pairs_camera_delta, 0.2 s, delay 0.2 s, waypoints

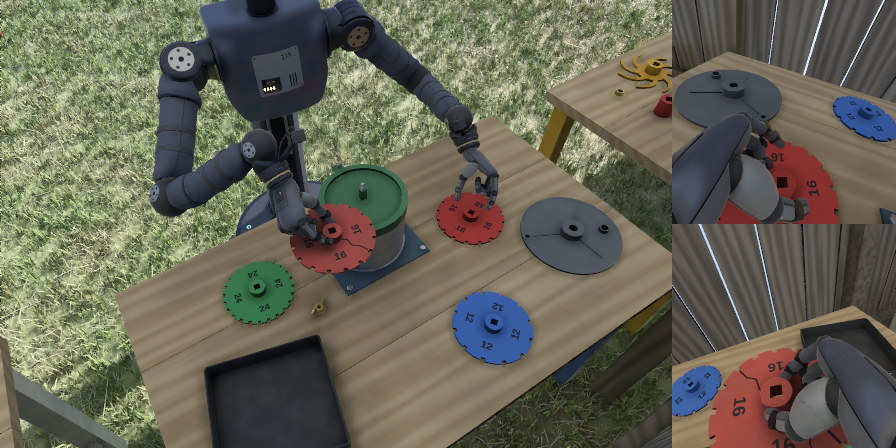R -14 15 973, 73 48 49, -11 79 -61, 21, tips 15 22 124, 16 70 125, 7 45 62, -10 42 56, -22 42 51. L 361 -61 1238, -28 95 13, -90 -31 31, 44, tips 15 -6 124, 16 -87 126, 6 -43 74, -10 -40 66, -22 -39 59. Base. Camera 1022, -6 -62 -79

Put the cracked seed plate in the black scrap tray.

R: position x=-37 y=+93 z=-19 rotation rx=+0.1 ry=+4.2 rz=+5.0 grip=-15 thumb thumb_x=+3 thumb_y=+22 thumb_z=-6 index index_x=+3 index_y=-24 index_z=-7 middle middle_x=+0 middle_y=+0 middle_z=+0 ring ring_x=+0 ring_y=+0 ring_z=+0 little little_x=+0 little_y=+0 little_z=+0 | L: position x=+0 y=+0 z=+0 rotation rx=+0.0 ry=-0.4 rz=-0.4 grip=+1 thumb thumb_x=+0 thumb_y=+1 thumb_z=+0 index index_x=+0 index_y=+0 index_z=+0 middle middle_x=+0 middle_y=+0 middle_z=-1 ring ring_x=+0 ring_y=+0 ring_z=+0 little little_x=+0 little_y=+0 little_z=+0 | base forward=+0 left=+0 turn_left=+0.0
